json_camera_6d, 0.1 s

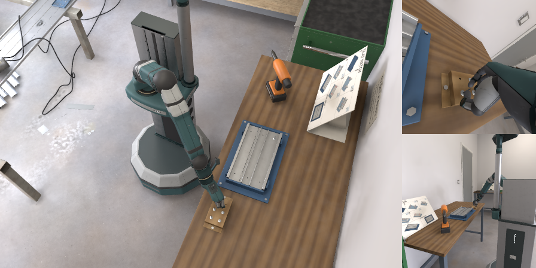R 74 307 1585, 7 59 80, 48 68 -54, 5, tips 18 33 106, 18 62 108, 6 44 74. Base. Camera 1542, -3 -53 -85
{"arm": {"position": [0.074, 0.307, 1.585], "rotation": [0.872, -0.428, 0.238, 0.485, 0.684, -0.545], "gripper": 0.005, "thumb": [0.018, 0.033, 0.106], "index": [0.018, 0.062, 0.108], "middle": [0.006, 0.044, 0.074]}, "base": [0.000, 0.000, 0.000]}

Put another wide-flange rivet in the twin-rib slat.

{"arm": {"position": [0.074, 0.305, 1.585], "rotation": [0.872, -0.428, 0.238, 0.484, 0.684, -0.545], "gripper": 0.000, "thumb": [0.018, 0.037, 0.106], "index": [0.019, 0.057, 0.108], "middle": [0.006, 0.044, 0.074]}, "base": [0.000, 0.000, 0.000]}
